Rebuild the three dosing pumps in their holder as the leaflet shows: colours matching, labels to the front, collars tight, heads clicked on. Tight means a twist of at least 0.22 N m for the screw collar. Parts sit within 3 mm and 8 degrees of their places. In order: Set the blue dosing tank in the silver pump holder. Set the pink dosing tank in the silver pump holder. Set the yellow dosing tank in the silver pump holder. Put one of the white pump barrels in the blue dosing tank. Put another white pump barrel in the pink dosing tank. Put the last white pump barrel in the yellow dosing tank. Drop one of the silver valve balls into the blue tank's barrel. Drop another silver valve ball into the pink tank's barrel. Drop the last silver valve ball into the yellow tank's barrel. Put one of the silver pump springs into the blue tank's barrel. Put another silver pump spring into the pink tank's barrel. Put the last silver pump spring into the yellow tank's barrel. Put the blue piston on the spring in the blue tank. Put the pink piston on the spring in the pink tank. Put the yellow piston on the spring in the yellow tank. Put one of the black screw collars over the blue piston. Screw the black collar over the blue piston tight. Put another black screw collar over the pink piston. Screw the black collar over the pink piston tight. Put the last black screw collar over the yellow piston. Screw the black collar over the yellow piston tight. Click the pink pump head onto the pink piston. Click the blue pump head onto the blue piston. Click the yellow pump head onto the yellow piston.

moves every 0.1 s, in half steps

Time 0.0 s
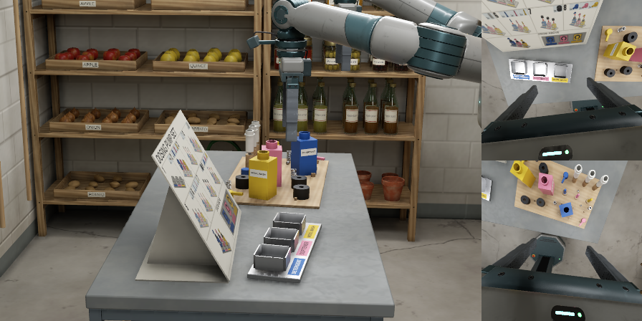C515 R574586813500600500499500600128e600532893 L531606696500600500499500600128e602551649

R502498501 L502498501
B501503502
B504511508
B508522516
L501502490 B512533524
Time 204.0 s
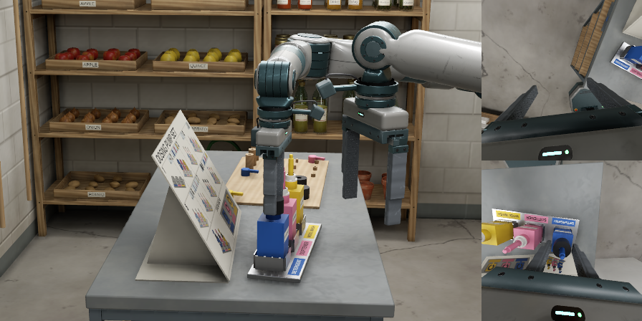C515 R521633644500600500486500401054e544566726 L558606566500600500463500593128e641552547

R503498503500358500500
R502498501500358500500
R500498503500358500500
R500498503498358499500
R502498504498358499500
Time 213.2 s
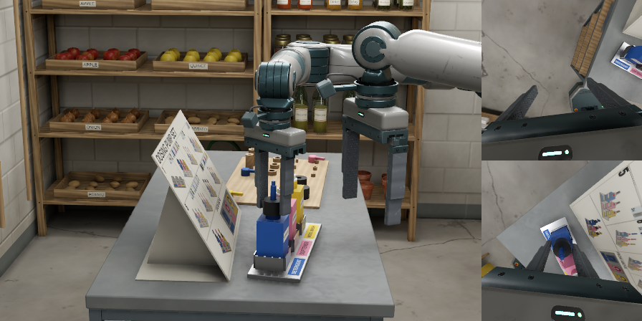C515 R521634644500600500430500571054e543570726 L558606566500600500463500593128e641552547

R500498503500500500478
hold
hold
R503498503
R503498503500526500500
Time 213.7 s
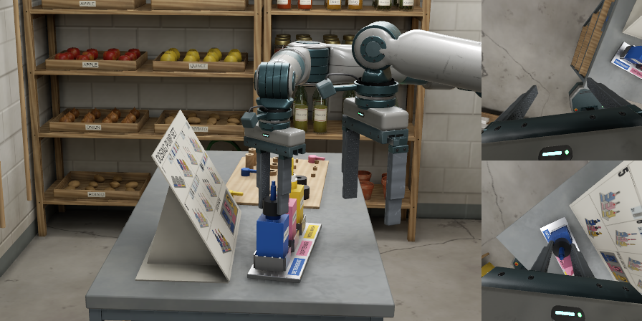C515 R521634644500600500430500572042e543570726 L558606566500600500463500593128e641552547

R503498503500570500500
R503498503500610500500
R503498503500632500500
R502498504500640500500
R502498504500642500500
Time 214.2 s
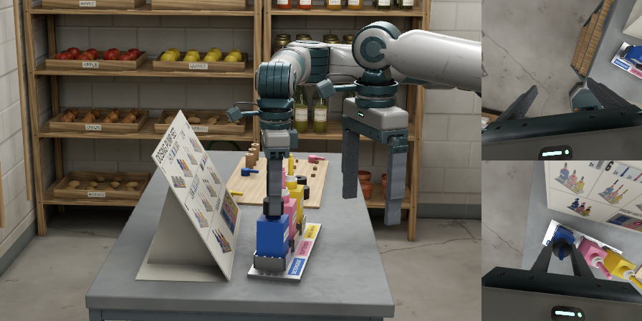C515 R521634643500600500505500600042e543569726 L558606566500600500463500593128e641552547

R502498504500642500500
R502498504500642500500
R502498504500642500500e502492494
R502498504500642500500
R502498504500642500500
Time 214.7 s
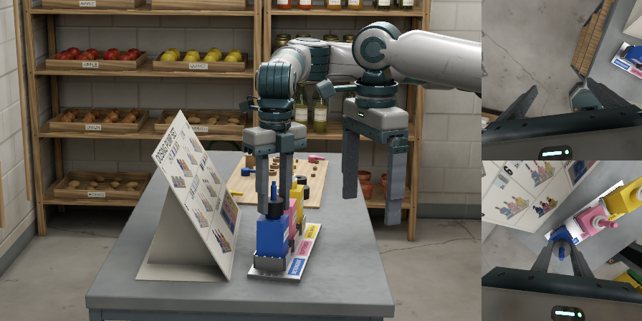C515 R521634643500600500588500547042e543568726 L558606566500600500463500593128e641552547

R502498504500642500500
R502498504500642500500
R503498503500642500500
R503498503501642498500
R503498503501644498500
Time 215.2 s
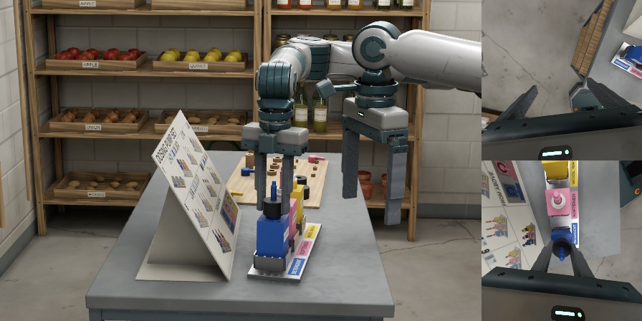C515 R521634643500600500586500448042e543567726 L558606566500600500463500593128e641552547

R503498503500644500500
R503498503500642500500
R503498503500642500500
R502498504498642499500
R503498503498642499500
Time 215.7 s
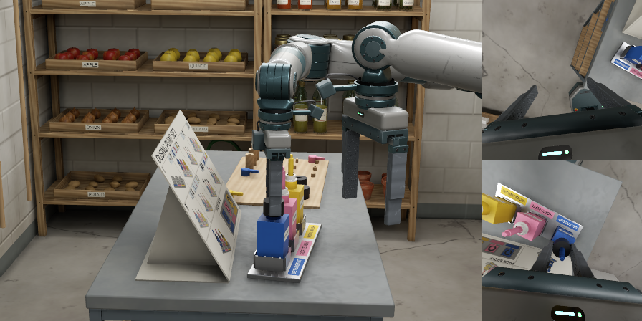C515 R521634644499600500499500400042e544566726 L558606566500600500463500593128e641552547

R503498503498642499500
R503498503500642500500
R503498503500642500500
R503498503500618500500
R503498503498574499500
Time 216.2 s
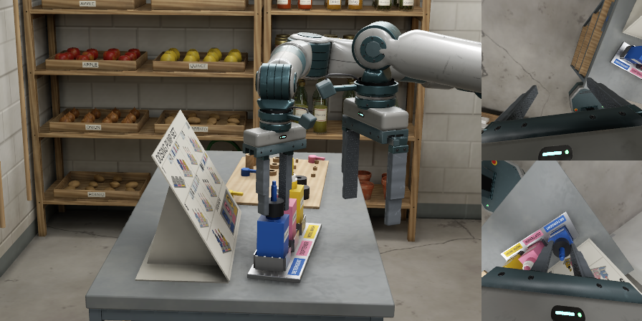C515 R521634644499600500417500444042e544565726 L558606566500600500463500593128e641552547

hold
hold
hold
hold
R502498504500500500512
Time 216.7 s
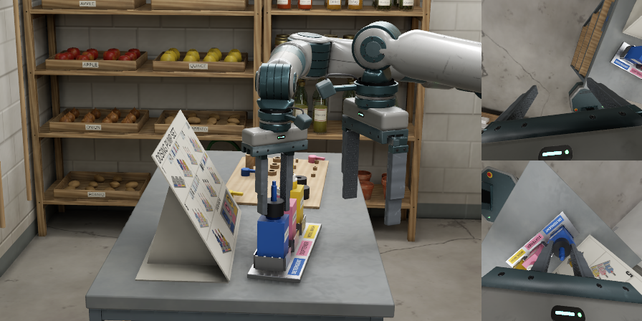C515 R521634643500600500413500451043e544565726 L558606566500600500463500593128e641552547

hold
hold
R500498503
R500498503500494500500
R502498501500454500500
R503498503500410500500
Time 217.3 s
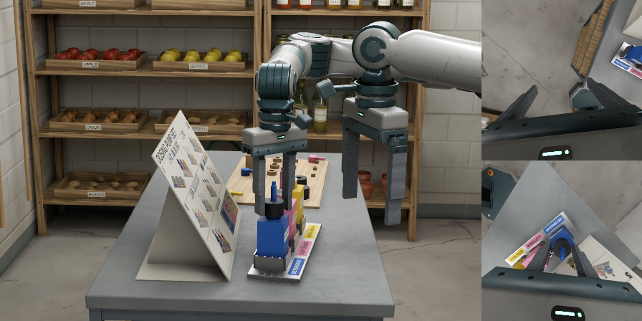C515 R521634644500600500416500445054e544565726 L558606566500600500463500593128e641552547

R503498503500376500500
R502498504500364500500
R500498503500360500500
R500498503500358500500
R502498501500358500500
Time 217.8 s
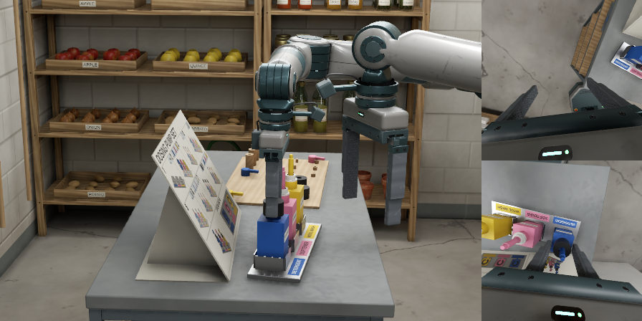C515 R521634644500600500486500401054e543567726 L558606566500600500463500593128e641552547

R503498503500358500500
R503498503500358500500
R502498504500358500500
R500498503500358500500
R500498503500358500500
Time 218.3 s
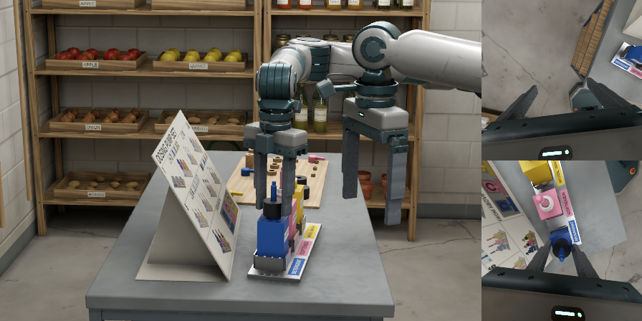C515 R521634644500600500584501446054e543568726 L558606566500600500463500593128e641552547

R500498503500358500500
R503498503500358500500
R502498504500358500500
R502498504500358500500
R500498503501358498500
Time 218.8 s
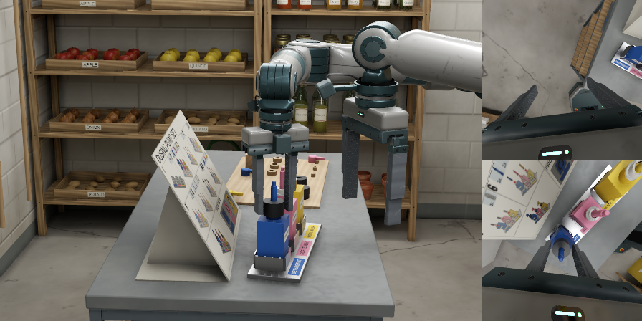C515 R521634644499600500589501545054e543569726 L558606566500600500463500593128e641552547

R502498501501358498500
R502498501500358500500
R503498503498358499500
R502498504500356500500
R502498504500358500500
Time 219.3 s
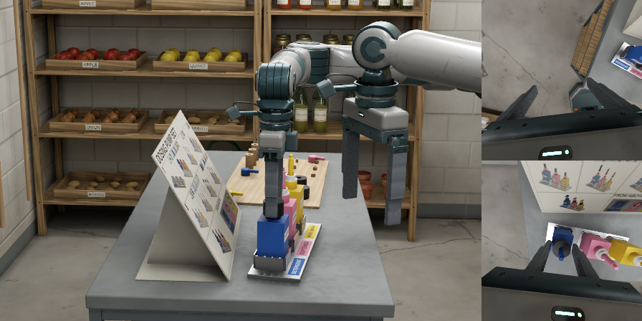C515 R521634643500600500517500598054e543570726 L558606566500600500463500593128e641552547

R500498503500358500500
R502498501500366500500
R503498503500404500500
R503498503500448500500
hold
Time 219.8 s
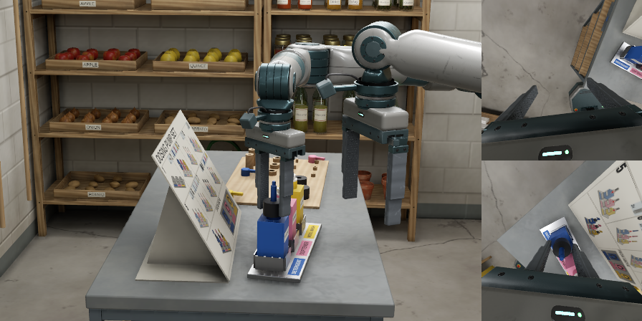C515 R521634643500600500432500573054e543571726 L558606566500600500463500593128e641552547

hold
hold
R502498504500500500478
hold
hold
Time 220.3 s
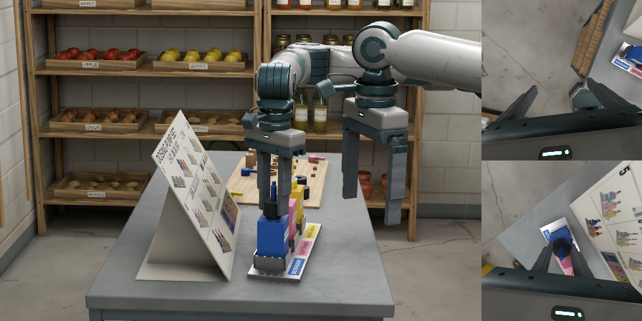C515 R521634643500600500430500572041e543571726 L558606566500600500463500593128e641552547

hold
R500498503500508500500
R500498503500546500500e502492494
R502498501500590500500
R503498503500624500500
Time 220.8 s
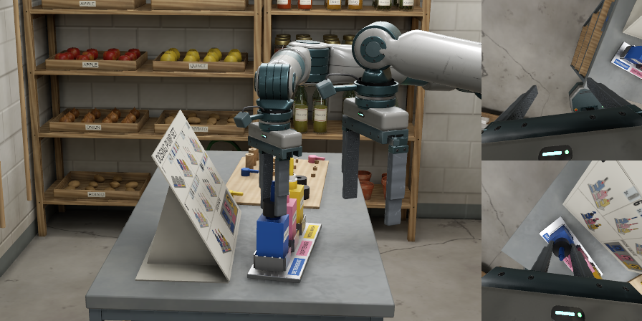C515 R521634644500600500455500589041e543569726 L558606566500600500463500593128e641552547

R503498503500638500500
R503498503500640500500
R502498504500642500500
R502498504500642500500
R502498504500642500500
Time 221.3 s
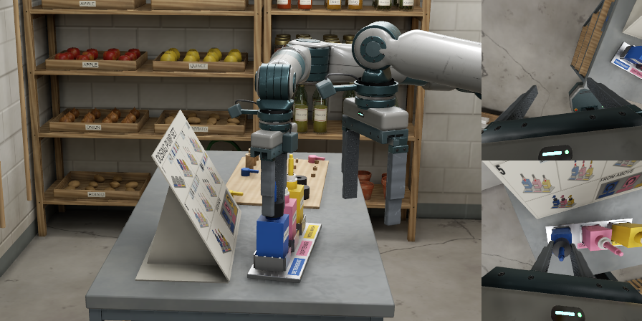C515 R521634643500600500553500585041e543569726 L558606566500600500463500593128e641553547

R502498504500642500500
R502498504500642500500
R502498504500642500500
R502498504500642500500
R502498504500644500500
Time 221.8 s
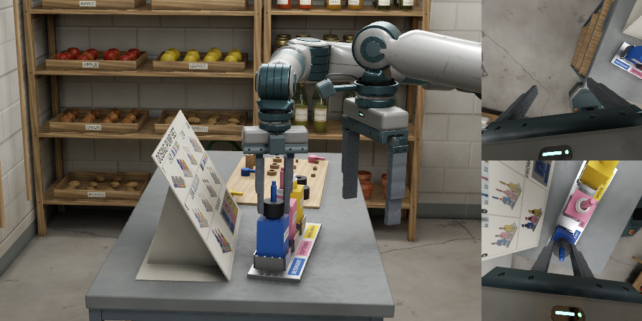C515 R521634643500600500600500508041e543568727 L558606566500600500463500593128e641552547

R502498504501644498500
R503498503501642498500
R503498503501642498500
R503498503500642500500
R503498503500642500500
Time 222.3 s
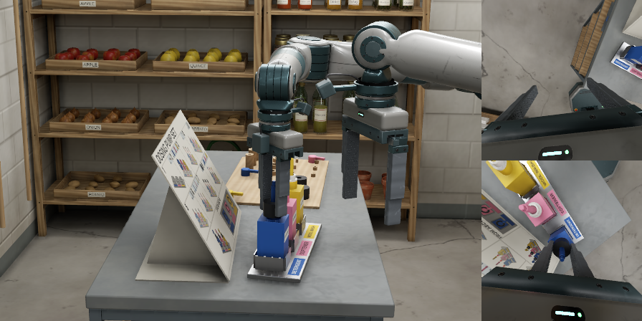C515 R521634644500600500557500418041e543567726 L558606566500600500463500593128e641553547

R503498503500642500500
R503498503500642500500
R503498503500642500500
R503498503500642500500
R503498503500644497500
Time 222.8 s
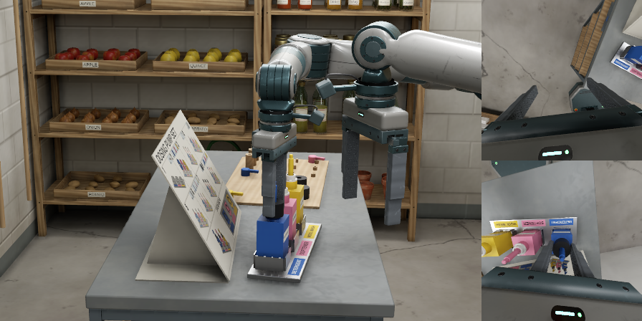C515 R521634643500600500452500412043e544566726 L558606566500600500463500593128e641553547

R502498504498640499500
R501500506500602500500
R501500506
hold
hold
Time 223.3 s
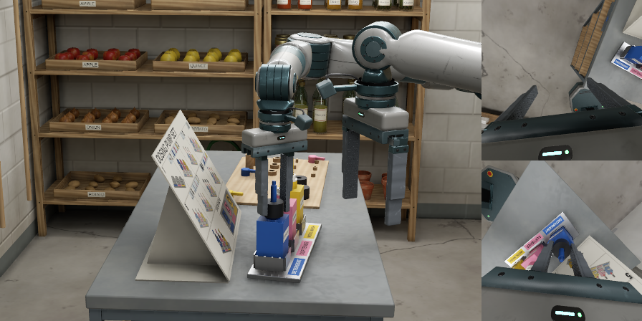C515 R521634643500600499414500449042e544565726 L558606566500600500463500593128e641553547

hold
hold
R502500504501504498512
hold
R502498504
hold
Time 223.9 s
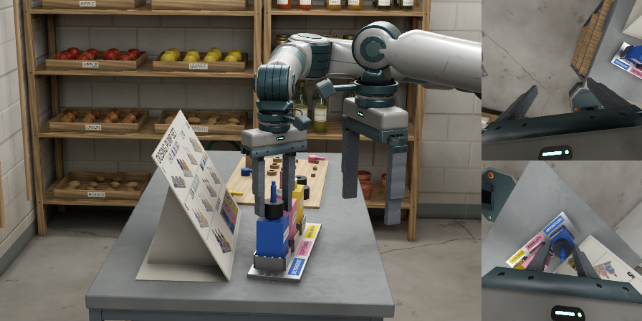C515 R521635644501600500413501451054e544566726 L558606566500600500463500593128e641553548

R502486501
R502470501
R502438501
R502404504
R504378511500492500500
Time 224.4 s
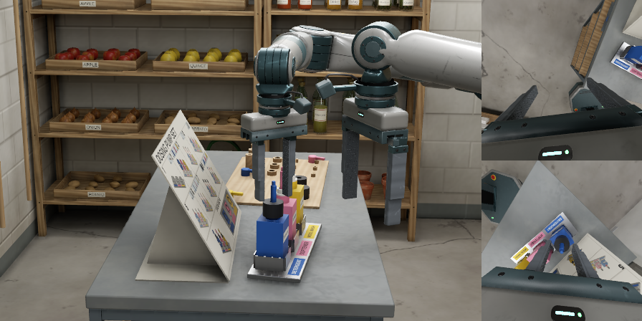C515 R521624643501600500413500451054e544561726 L558606566500600500463500593128e641553547

R506370524500480500500
R512384551500456500500
R518412588500426500500
R522446617500398500503
R526478634500382500500
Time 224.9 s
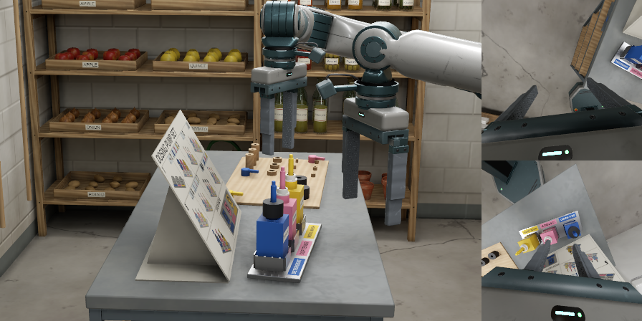C515 R524604658500600500444500417057e544550737 L558606566500600500463500593128e641553547

R528500638500376500500
R530516639501374498500
R530524639501374498500
R529528637501374498500e509536630
R529530637501376498500
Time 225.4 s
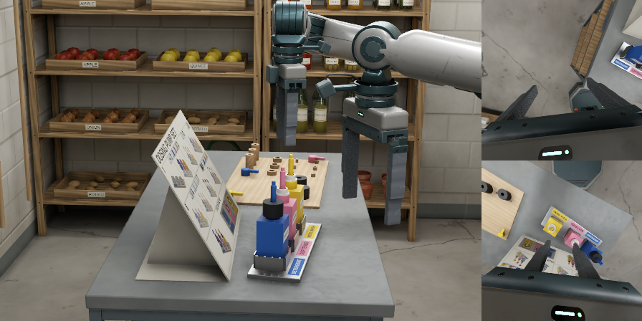C515 R529608686499600500531500405057e544556766 L558606566500600500463500593128e641552547

R530530639501376498500
R530532639501376498500
R530532639501376498500
R529532637501376498500
R529534634501376498500e555536619
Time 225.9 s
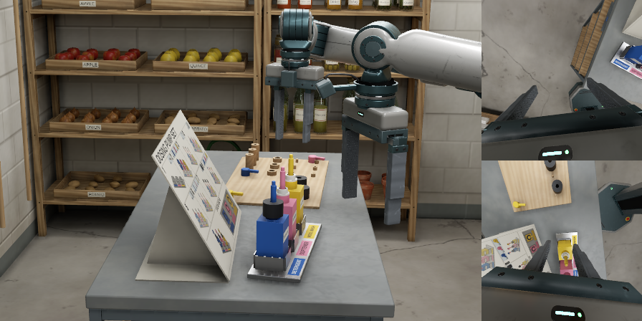C515 R535615715499600499594500465057e551564794 L558606566500600500463500593128e641552547

R529538634501376498500e563530615
R529544631501380498500
R529552628501384498500
R528562622501388498500
R526574613500394500500
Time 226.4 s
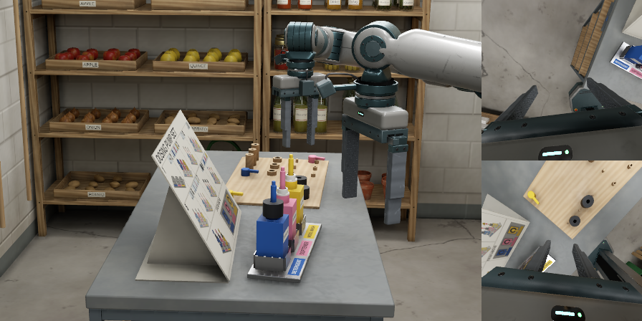C515 R540626742500600499588500548057e566572819 L558606566500600500463500593128e641552547

R523588600500404500500
R519598583502422501500
R514602564502440501500
R511596543502458501500
R508582528500474500500
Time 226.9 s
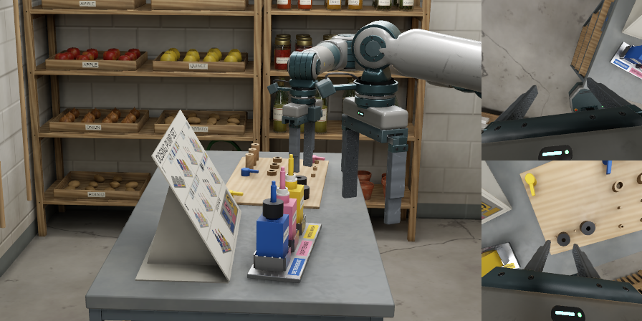C515 R543644756500600499556501583057e580579833 L558606566500600500463500593128e640552548

R506564515
R503544505
R503526500502498501500
hold
hold
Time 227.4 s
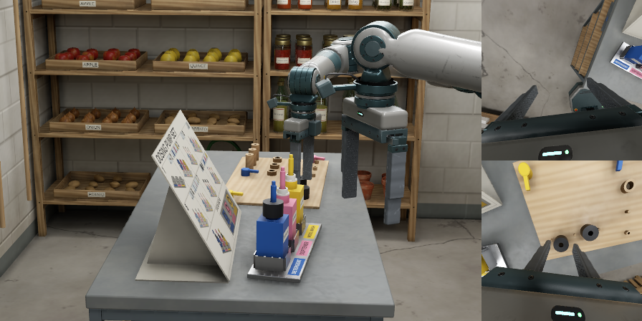C515 R543654758500600500551500586057e581581834 L558606566500600500463500593128e640552548

R503498500
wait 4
R503498497
hold
hold
hold
R503506497e492498494
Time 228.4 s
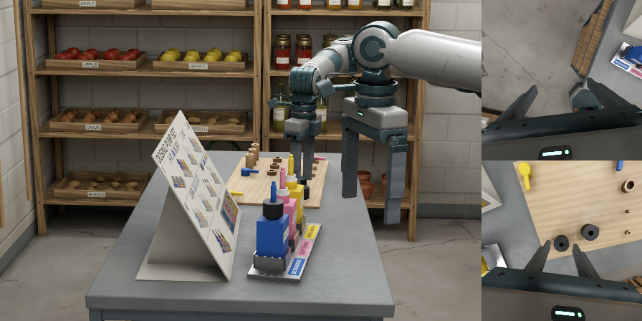C515 R543654758500600500551500586057e581581834 L558606566500600500463500593128e640552548

R503516497e492500494
R503524497e492502494
R503528500
R503526500
R503522500
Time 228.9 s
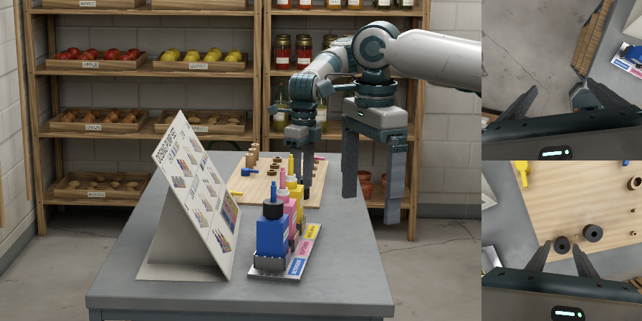C515 R543658758500600500551500586057e581581834 L558606566500600500463500593128e640552547

hold
hold
R502500501
R502498501500500500476
hold
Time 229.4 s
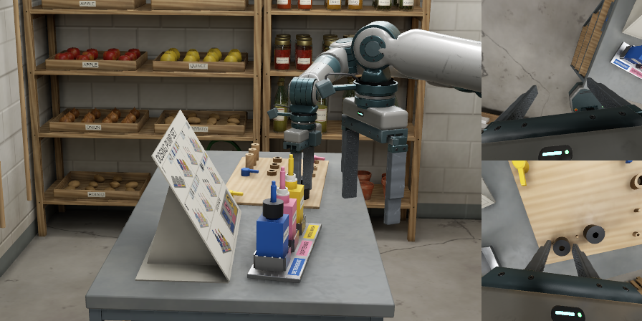C515 R543661758500600500551500586042e581582834 L558606566500600500463500593128e640552547

R503498500
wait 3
R501478498
R503454497
R501418490500496500500
R498390480500492500500
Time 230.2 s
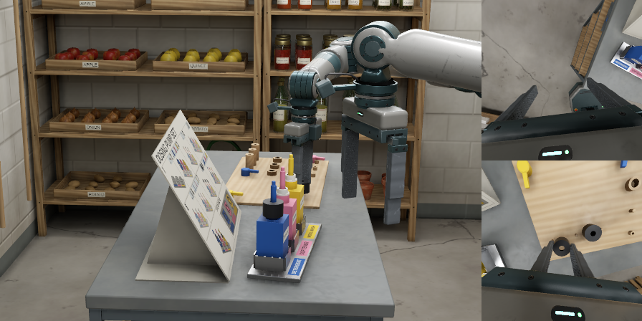C515 R543655757500600500551500586042e581581834 L558606566500600500463500593128e640552547

R494374464500484500500
R492370447501476498500
R489378429501468498500e432466438 Le496502502
R486388413501462498500e420462421
R483404402500456500500
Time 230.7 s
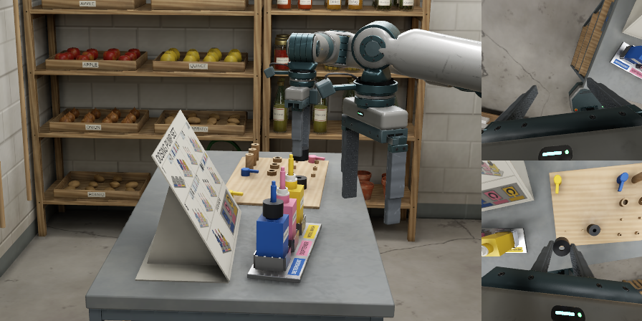C515 R541629746500600500534500594042e571574825 L558606566500600500463500593128e640552548

R483418395500454500500
R483434392500452500500
R482444391500452500500
R482454391499450502500
R483460389499450502500e445464397
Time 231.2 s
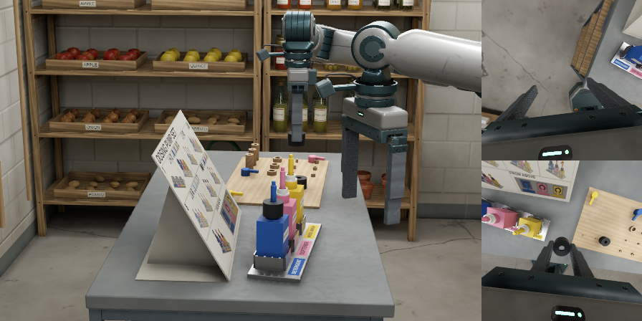C515 R537615723501600500500500600042e555568804 L558606566500600500463500593128e640552547

R482464391499450502500e454452399
R482466391499452502500e458454392
R482466391499452502500e462468393
R482468391499452502500e468466392
R482468391499450502500e475458393
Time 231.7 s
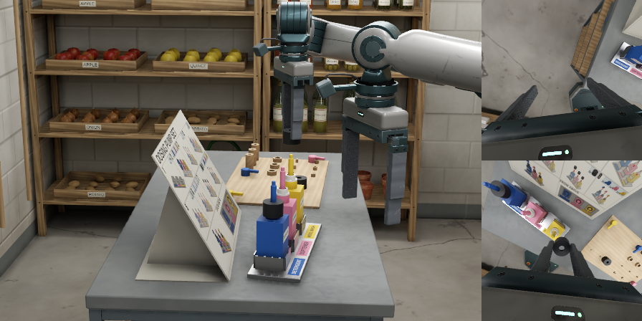C515 R533608700501600500465500594042e546560782 L558606566500600500463500593128e641552547

R480468392499450502500e480456392
R482472391499452502500
R482478394499452502500
R482492399499454502500
R483508411499460502500
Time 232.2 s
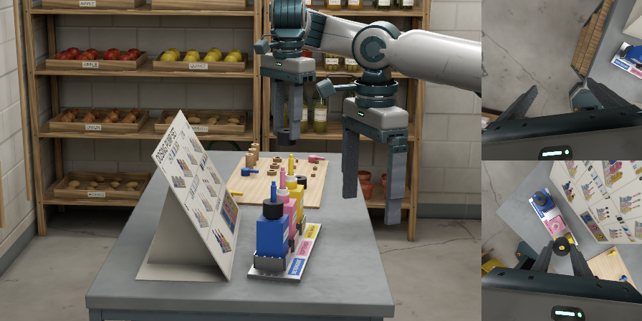C515 R528604677501600500434500575042e543553759 L558606566500600500463500593128e641552547

R490534437499472502500
R495556465499484502500
R501566490
R502564501
R502552504
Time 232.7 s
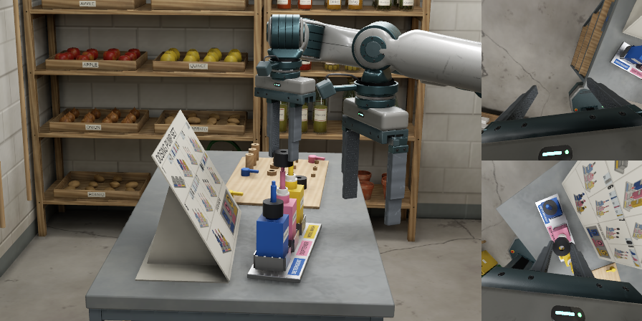C515 R527614669500600500425500566042e542559752 L558606566500600500463500593128e641552547

R503542503
R502526501
R502512501
hold
hold
hold
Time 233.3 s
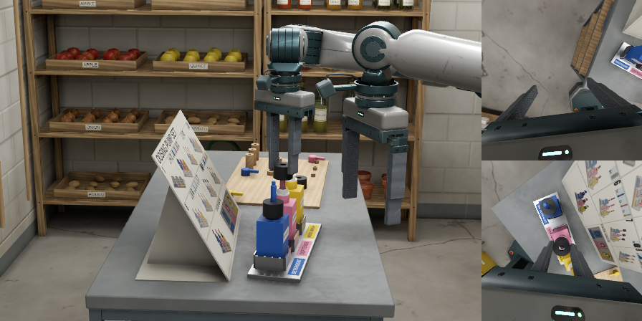C515 R527620669500600500425500566042e541563752 L558606566500600500463500593128e641552547

hold
R502498504
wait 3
R502502504
R502506504
R502514504
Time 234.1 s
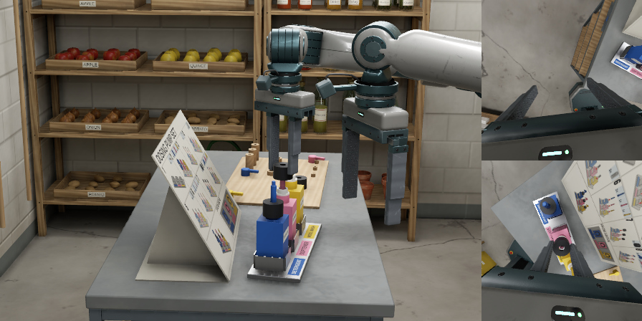C515 R527620669500600500425500566042e541563753 L558606566500600500463500593128e641552547

R500520503
R500528503
R502534501
R503534503
R503532503
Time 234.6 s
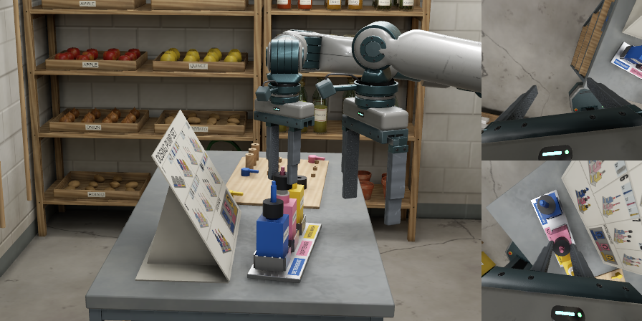C515 R527626669500600500425500566042e541567753 L558606566500600500463500593128e641552547

R503526503
R502520501
R502512501
hold
hold
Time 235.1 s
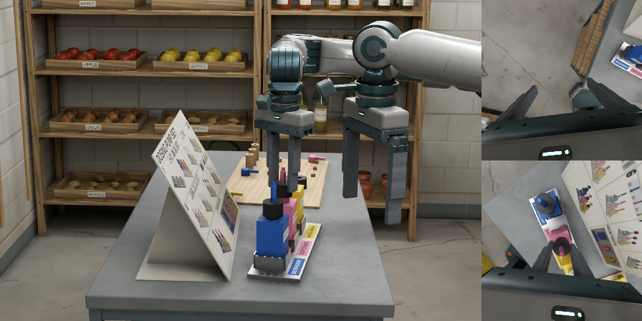C515 R527630669500600500425500566042e541569753 L558606566500600500463500593128e641552547

hold
hold
R502502504500546500500
R502502504500592500500e500498497
R500502503500628500500
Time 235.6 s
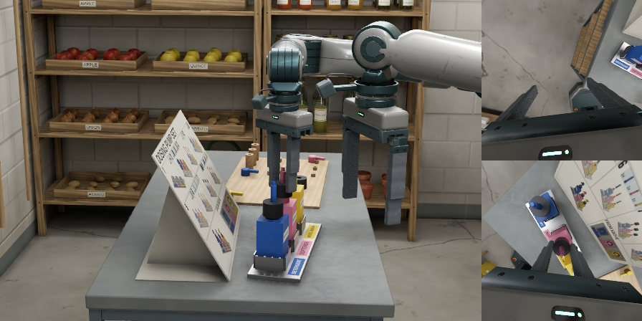C515 R527630669500600500440500580042e541569753 L558606566500600500463500593128e641552547

R502502501500640500500
R502502501500642500500
R503502503500644500500e501492498
R502502504500644500500
R502502504500644500500
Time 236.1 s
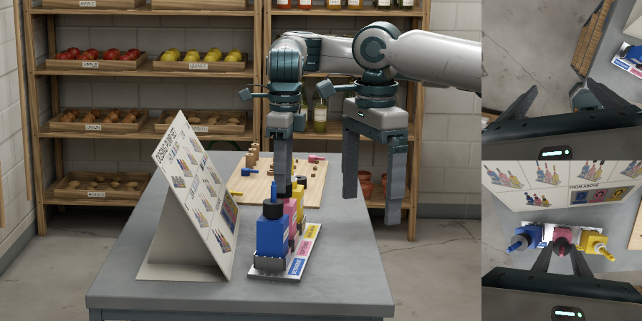C515 R527630669500600500537500593042e541567753 L558606566500600500463500593128e641553547

R500502503500644500500
R500502503500644500500
R502502501500644500500
R503502503500644500500
R503502503500644500500
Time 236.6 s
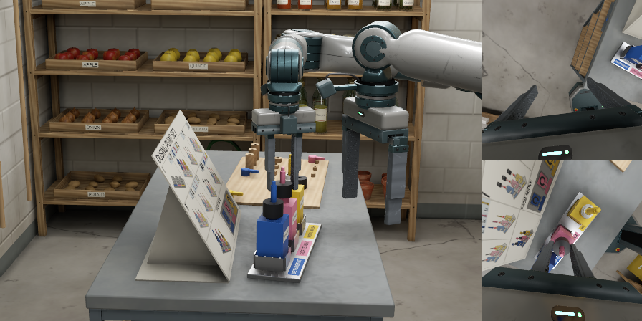C515 R527630669500600500599500516042e541566753 L558606566500600500463500593128e641553547

R502502504500644500500e499494494
R502502504500644500500
R502502504500644500500
R502502504500644500500
R500502503500644500500
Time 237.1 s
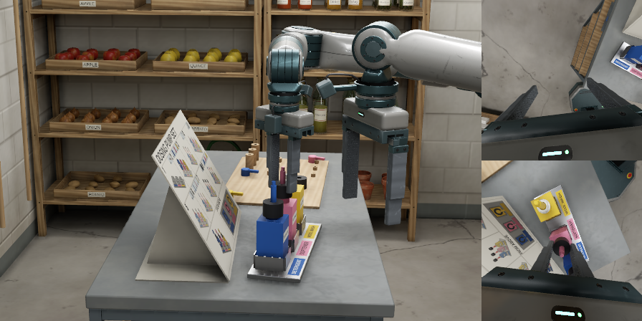C515 R527631669500600500571500430042e541564754 L558606566500600500463500593128e641552547

R502502501501644498500e501492493
R503502503500644500500
R503502503500644500500
R503502503500644500500
R502504504500644500500
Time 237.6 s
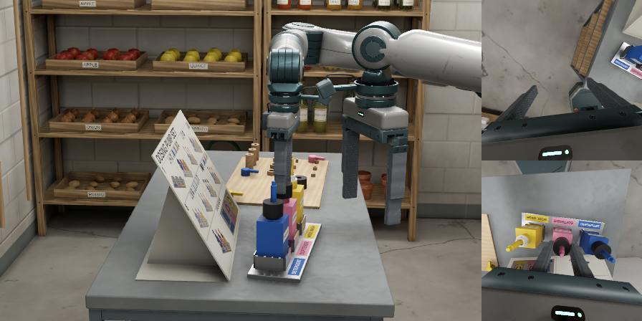C515 R527631669500600500476500403042e541562754 L558606566500600500463500593128e641552547

R502502504500636500500e501490493
R502502504500598500500
R502502501501554498512
hold
R502500501
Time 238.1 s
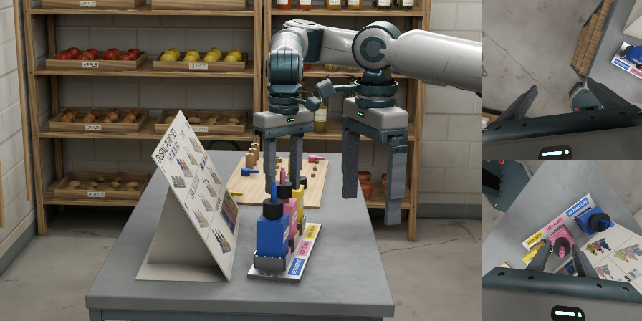C515 R527631669500600500417500444054e541561753 L558606566500600500463500593128e641552547

hold
R503498503499492502500
R502498504499454502500
R502498501500410500500
R500498503500376500500
